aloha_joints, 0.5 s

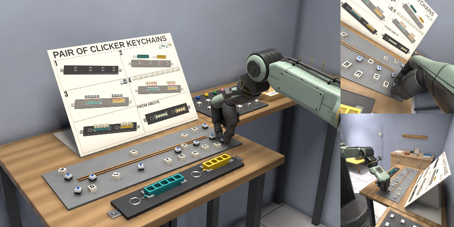R joints -3 2 98 -4 -64 7, 595 29 28, -1 0 -100, 100 -7 -1, 1, tips 19 42 149, 21 70 151, 8 53 90, -14 48 80. Torso joints 727. Base. Camera -148 647 486, 80 -47 -38, -51 -86 0
[-0.046, 0.031, 1.715, -0.077, -1.110, 0.127, 0.00, 0.019, 0.042, 0.149, 0.021, 0.070, 0.151, 0.008, 0.053, 0.090, -0.014, 0.048, 0.080, 0.727, 0.000, 0.000, 0.000]

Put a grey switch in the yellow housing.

[-0.058, 0.015, 1.755, -0.085, -1.127, 0.132, 0.00, 0.020, 0.048, 0.147, 0.022, 0.064, 0.149, 0.008, 0.053, 0.082, -0.014, 0.048, 0.074, 0.727, 0.000, 0.000, 0.000]
